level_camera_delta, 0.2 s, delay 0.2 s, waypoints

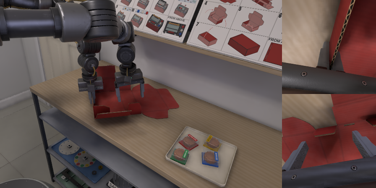R -10 512 813, 13 99 3, -96 13 -26, 94. L -199 601 893, 4 100 1, 96 -4 26, 3. Base. Camera 1417, 4 52 85, 100 -7 0

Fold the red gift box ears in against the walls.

R517553505499500504486 L499515502499499502497 B500500500
